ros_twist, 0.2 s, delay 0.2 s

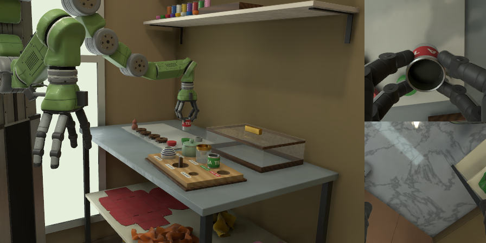R 323 -372 210, 0 0 -100, 0 100 0, 126, tips 18 -74 147, 18 74 147, -18 74 147, -18 -74 147. L 416 629 110, 0 4 -100, 83 55 2, 23, tips 19 20 146, 18 -19 146, -18 -20 146, -18 20 146. Base. Camera 706 -1048 429, -18 96 -19, 98 19 3

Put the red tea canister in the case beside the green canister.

right_twist: {linear: {x: 0.000, y: 0.000, z: 0.000}, angular: {x: 0.00, y: 0.00, z: 0.00}}
right_gripper: {position: 0.126}
right_thumb: {thumb_x: 0.000, thumb_y: 0.000, thumb_z: 0.000}
right_index: {index_x: 0.000, index_y: 0.000, index_z: 0.000}
right_middle: {middle_x: 0.000, middle_y: 0.000, middle_z: 0.000}
right_ring: {ring_x: 0.000, ring_y: 0.000, ring_z: 0.000}
left_twist: {linear: {x: 0.095, y: -0.211, z: 0.031}, angular: {x: 0.00, y: 0.00, z: 0.00}}
left_gripper: {position: 0.009}
left_thumb: {thumb_x: 0.000, thumb_y: 0.000, thumb_z: 0.000}
left_index: {index_x: 0.000, index_y: 0.000, index_z: 0.000}
left_middle: {middle_x: 0.000, middle_y: 0.000, middle_z: 0.000}
left_ring: {ring_x: 0.000, ring_y: 0.000, ring_z: 0.000}
cmd_vel: {linear: {x: 0.000, y: 0.000}, angular: {z: 0.00}}
